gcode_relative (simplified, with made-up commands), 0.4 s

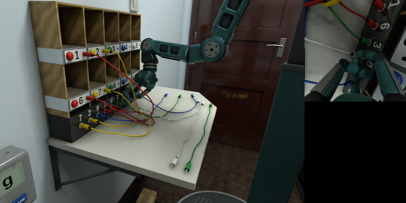R 452 175 45, 38 43 -82, 88 10 46, 19, tips 0 30 106, 11 6 151, -10 6 150. Base. Camera -150 751 353, 60 -72 -35, -76 -65 4

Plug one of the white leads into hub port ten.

G91 G1 X4.1 Y1.7 Z0.9 A0.0 B0.0 C0.0 S18.4
